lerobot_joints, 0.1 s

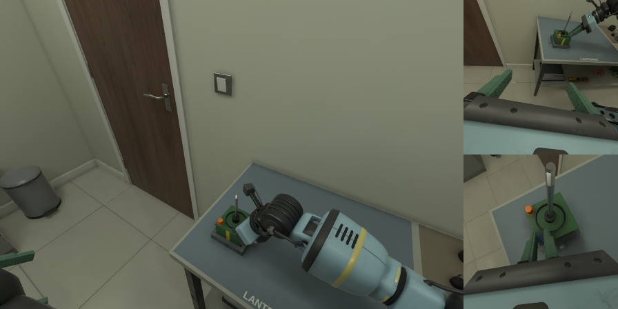R joints 72 7 -76 81 -129 59 9, 503 122 90, 28 51 -81, 88 -48 1, 14. L joints -36 15 67 136 -79 73 -55, 200 447 199, 76 -37 -53, -45 -89 -4, 110. Torso joints 488. Base. Camera 133 26 628, 77 25 -58, 31 -95 0
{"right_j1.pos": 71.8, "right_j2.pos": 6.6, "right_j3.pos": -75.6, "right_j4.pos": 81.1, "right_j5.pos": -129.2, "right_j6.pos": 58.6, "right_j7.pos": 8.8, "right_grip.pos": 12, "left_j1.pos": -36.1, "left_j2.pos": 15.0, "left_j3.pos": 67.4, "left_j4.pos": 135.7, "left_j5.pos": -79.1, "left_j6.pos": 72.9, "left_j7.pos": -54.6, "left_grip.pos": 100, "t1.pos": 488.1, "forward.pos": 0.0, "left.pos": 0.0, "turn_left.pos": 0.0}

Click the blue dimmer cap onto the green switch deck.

{"right_j1.pos": 72.1, "right_j2.pos": 6.3, "right_j3.pos": -75.7, "right_j4.pos": 80.5, "right_j5.pos": -128.8, "right_j6.pos": 59.2, "right_j7.pos": 8.7, "right_grip.pos": 6, "left_j1.pos": -36.0, "left_j2.pos": 15.1, "left_j3.pos": 67.7, "left_j4.pos": 135.8, "left_j5.pos": -78.8, "left_j6.pos": 72.8, "left_j7.pos": -54.5, "left_grip.pos": 100, "t1.pos": 487.2, "forward.pos": 0.0, "left.pos": 0.1, "turn_left.pos": 0.0}
